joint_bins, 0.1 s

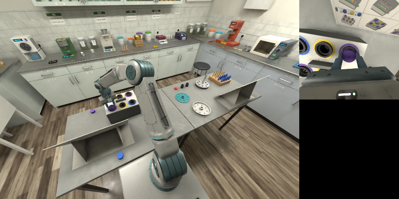R joints 5 44 34 89 -29 56 24, 603 170 1017, 0 -1 -100, -25 97 -1, 40. Torso joints 609. Base. Camera -3 116 1623, 64 -30 -71, -42 -91 0

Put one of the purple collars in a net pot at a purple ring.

128 128 128 129 128 127 128 79 128 128 128 128
